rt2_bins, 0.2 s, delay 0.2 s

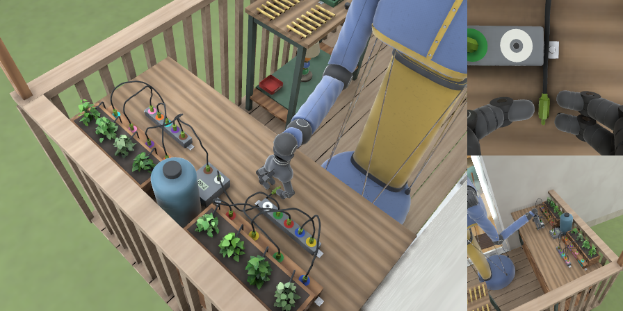R 701 -119 848, 9 -1 -100, -5 -100 1, 25, tips 0 -25 158, 15 23 160, -15 23 160. Base. Camera 1377 342 2195, -41 -41 -81, -70 71 0

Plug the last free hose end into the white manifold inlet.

0 127 127 122 128 128 128 214 128 128 128 128 128 128 128 128 128 128 128 128
